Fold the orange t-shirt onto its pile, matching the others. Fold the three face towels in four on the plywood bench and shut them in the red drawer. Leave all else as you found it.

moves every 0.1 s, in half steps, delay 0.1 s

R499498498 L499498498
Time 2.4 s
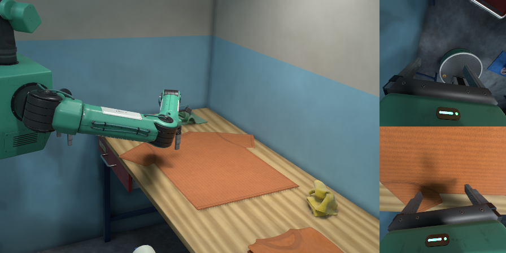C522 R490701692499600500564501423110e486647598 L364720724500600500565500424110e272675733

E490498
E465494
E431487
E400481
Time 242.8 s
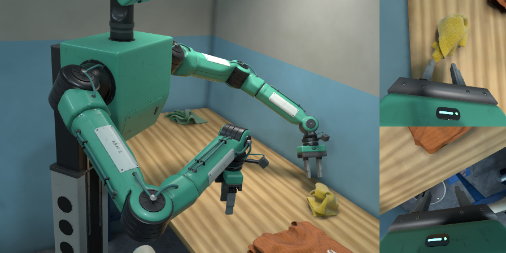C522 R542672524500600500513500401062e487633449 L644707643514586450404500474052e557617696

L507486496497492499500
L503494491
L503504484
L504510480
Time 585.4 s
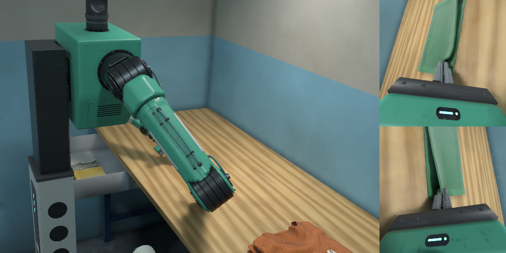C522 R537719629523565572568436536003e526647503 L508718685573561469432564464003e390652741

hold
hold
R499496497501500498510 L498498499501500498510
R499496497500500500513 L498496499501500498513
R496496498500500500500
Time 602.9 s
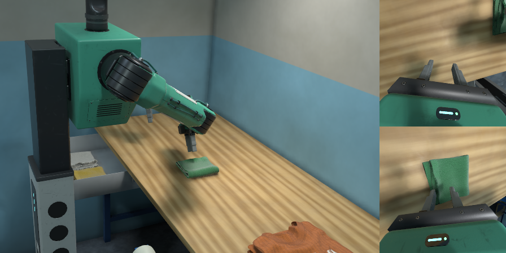C522 R517707692520592467539461416036e521640619 L466693741519598494505493400049e368609756

R494472506513502514500
R495480504509502509500
R497490501
hold
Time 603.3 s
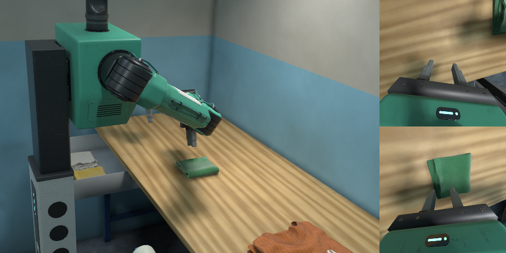C522 R516702694512596475540472413036e525640616 L466693741519598494505493400049e368609756

hold
R507490470507490504500 L507498492499498502503
R514480441514478508500 L511500488498496504500
R520478425517474511500 L516500484498496504500
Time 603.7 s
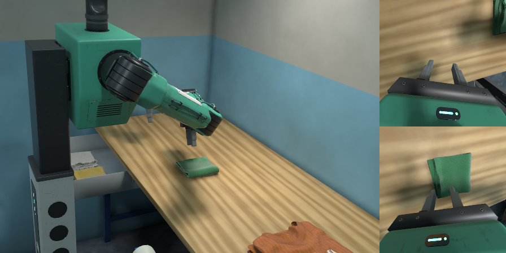C522 R516701693511597477543474413036e527641613 L466694740519598494506493400052e369610756

R518478425517474511500 L516498484498496504500
R516478429517474511500e553498406 L515500485496494503500
R516476433517474511503 L512502486496494503500
R516476433517474511500 L512502486498496504500
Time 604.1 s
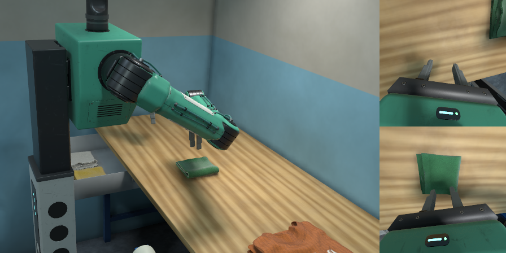C522 R521696678507599492561489421036e540643591 L470694737517598492510491401052e372614756

R517476432517474511500 L514500487498496504503
R518476430517474511500 L515500485497494501500
R518476430517474511500 L514500487497494501500
R515478431515474510500 L514500487498496504500
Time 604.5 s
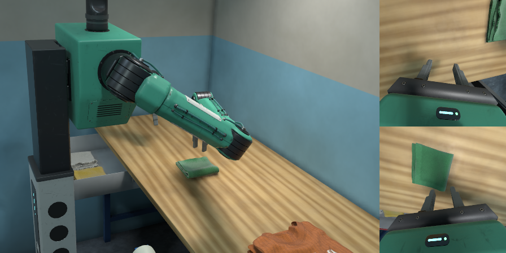C522 R525691664500600506575504434039e547642570 L473695735515598491514489402055e376619756

R514478432516476509500 L516502484498496504500
R513480430518476505500 L527506471496494503500
R510482423521474502500 L541510458498492504500
R508482422522476501500 L547512451498490504500
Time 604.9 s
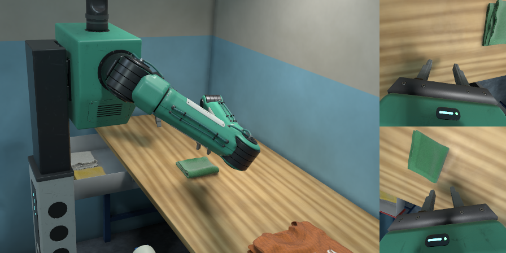C522 R528687649492598518586516451039e550639547 L477696731513598489518487403055e380624756

R507484424522476501503 L548512449498490504500
R509482425521476500500 L547512451498490504500
R507482424521476500500 L546512452498492504500
R507482424522476501500 L546514452496492503500e564540482
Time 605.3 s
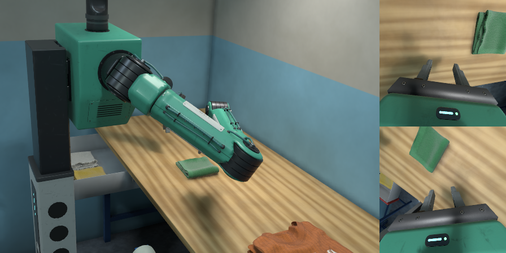C522 R530683633488594532593522470042e547634522 L488699721511599488525486404055e392635753

R506484426522474501500 L548512453496490503500e562536481
R506482426522476501500 L546512452498490504500
R506482426522476501500 L546512452498492504500
R507482424523476499500 L546514452498492504500
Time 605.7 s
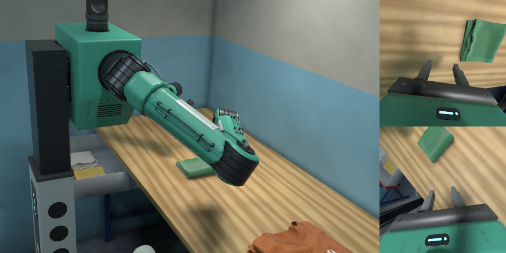C522 R532679617481588544597525492042e539624499 L498702711509599487532484407055e405644749

R508482427522474498500 L548512453496490503500
R506482426522474498500 L548512453496490503500
R505484432521476500500 L544514456498492504500
R502490458513486500500 L531522464499494502500
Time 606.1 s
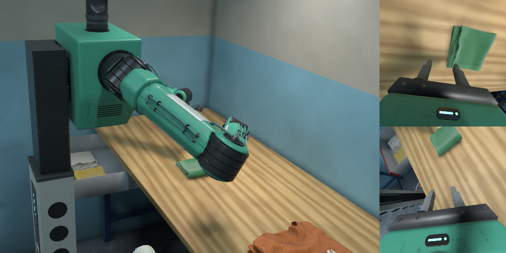C522 R534676601473580554596523513042e528612482 L509705701508599485539483409055e418651743

R499496486 L518528476
L512532482
L511534483
R497498501 L511534483
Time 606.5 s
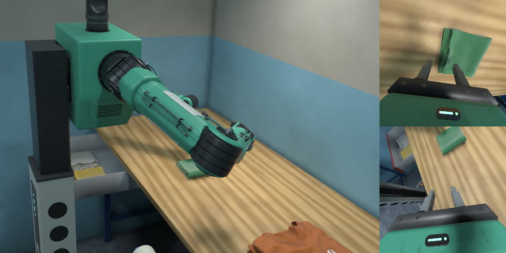C522 R535675595470576557595522521042e525607478 L515711695507599485542483411055e424655737

L510530482
L507518488
hold
hold
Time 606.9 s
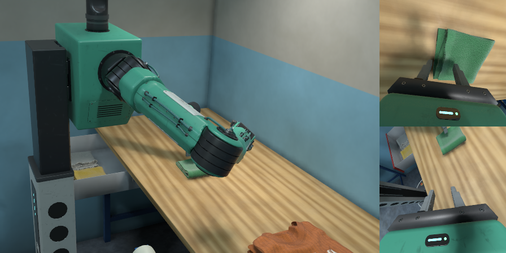C522 R535675595470577557595522521042e525607478 L517717691507599485541483410055e427658734

hold
hold
hold
R496498503 L496498503
hold
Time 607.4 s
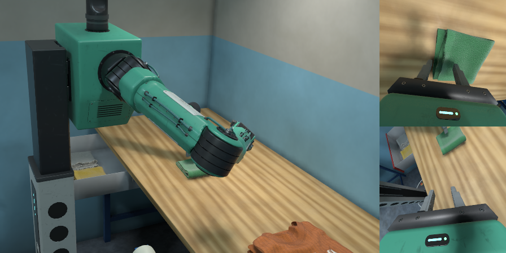C522 R535675595470577557595522521042e525607478 L517717691507599485541483410055e427658734

R496498503
hold
hold
L500506500
L500514500
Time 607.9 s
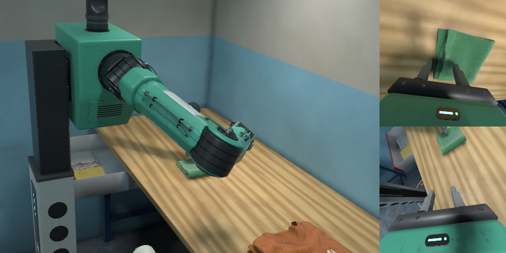C522 R535675596470577557595522521042e525607478 L517717692507599485541483411055e426658734

L500520500
L500518500500500500503
L501518498
L500518500
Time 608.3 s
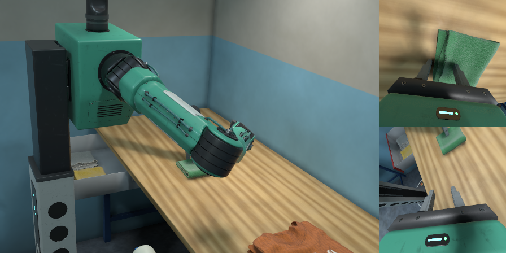C522 R535675596470577557595522521042e525607478 L518721692507599485541483411058e427659733

hold
L497504501
hold
hold
hold
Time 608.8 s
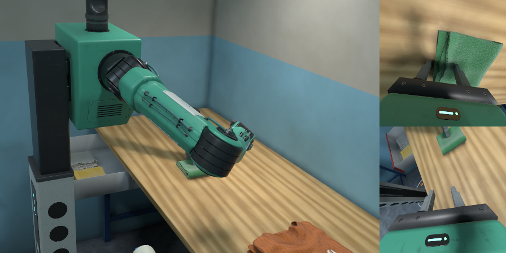C522 R535675596470577557595522521042e525607478 L518723692507599485541483410058e427660732

hold
L498502499500500500495
L499502497498500499490
L500502496
L500502496498500499496
L500502496496500498500
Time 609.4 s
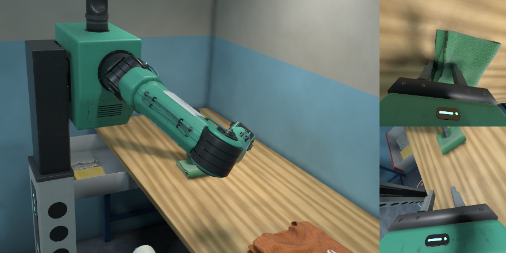C522 R535675596470577557595522521042e525607478 L518723691507598483541482411048e427660732

L498502495496500498496
L498502495496500498500
L498502495496500498495
L500502496496500498500
